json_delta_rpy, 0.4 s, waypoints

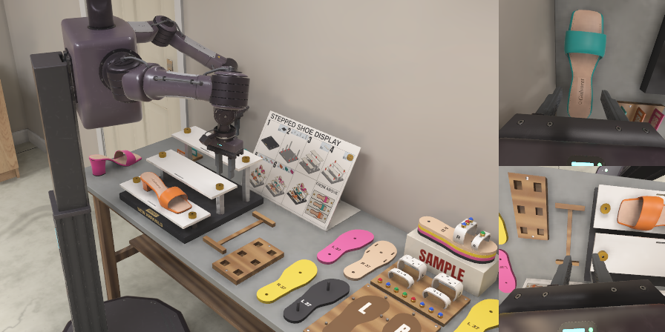R 359 -190 219, 0 0 -100, -51 86 0, 36. L 565 304 97, 0 0 -100, -94 -34 0, 68. Base. Camera -200 -1689 1106, 35 81 -48, 92 -39 1

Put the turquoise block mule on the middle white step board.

{"right": {"position": {"x": 0.1, "y": 0.1, "z": 0.0}}, "left": {"position": {"x": 0.5, "y": -0.1, "z": -75.0}}, "base": {"forward": 0.0, "left": -0.1, "turn_left": 0.0}}
